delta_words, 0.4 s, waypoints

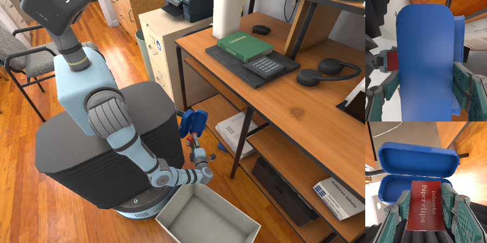R -13 839 567, -16 18 97, -15 97 -20, 48. L -72 827 688, 73 28 -62, 58 23 78, 79. Camera 1247, -7 76 64, 100 10 0

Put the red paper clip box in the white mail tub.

R left 9 down 8 near 166 tipnear 15 ccw 15 tipright 12 close 9 L right 1 up 10 near 3 tipright 1 close 9
